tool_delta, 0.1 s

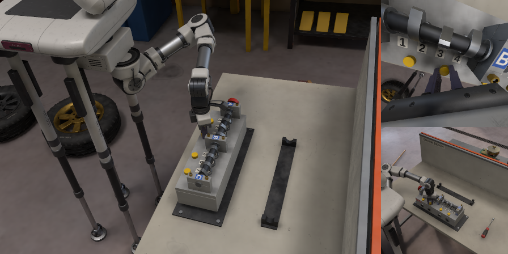R -61 1047 1090, 0 100 0, 18 0 -98, 22. Base. Camera 1997, -7 68 73, 99 11 0

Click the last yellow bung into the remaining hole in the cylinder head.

R500500500500500500512 B500500500
